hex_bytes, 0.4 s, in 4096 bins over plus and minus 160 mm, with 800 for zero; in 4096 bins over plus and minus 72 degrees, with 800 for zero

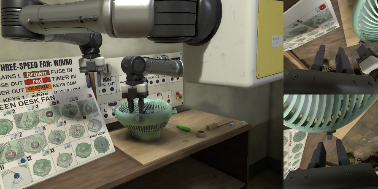R -36 244 903, 0 100 0, 98 0 -22, 27. L -198 137 936, 0 100 0, 100 0 8, 28. Base. Camera 431, -1 20 98, 100 6 0

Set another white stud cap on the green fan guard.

8748A67DB7FF8007F1B5B8C684280280080078EE6B800800800
